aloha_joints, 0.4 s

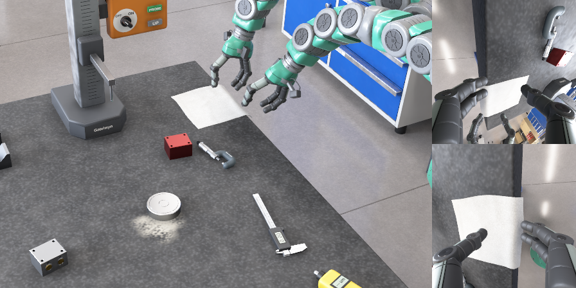R joints 32 16 0 15 16 22 114, 699 -523 40, 27 14 -95, -84 -45 -31, 56, tips 0 -37 146, 12 36 146, -12 36 146. L joints -51 17 -3 12 -24 20 -89, 621 -363 78, 53 -6 -85, 77 47 44, 56, tips 0 37 145, 12 -35 146, -12 -35 146. Camera 776 1209 1115, -3 -80 -60, -100 1 4
[-0.883, 0.304, -0.049, 0.214, -0.417, 0.342, -1.545, 0.44, 0.000, 0.037, 0.145, 0.012, -0.035, 0.146, -0.012, -0.035, 0.146, 0.554, 0.274, 0.009, 0.259, 0.282, 0.380, 1.982, 0.44, 0.000, -0.037, 0.146, 0.012, 0.036, 0.146, -0.012, 0.036, 0.146]

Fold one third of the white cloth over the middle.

[-0.969, 0.396, -0.068, 0.123, -0.643, 0.394, -1.411, 0.44, 0.000, 0.037, 0.145, 0.012, -0.036, 0.146, -0.012, -0.036, 0.146, 0.473, 0.264, 0.260, 0.307, 0.398, 0.310, 1.566, 0.45, 0.000, -0.037, 0.146, 0.012, 0.036, 0.146, -0.012, 0.036, 0.146]
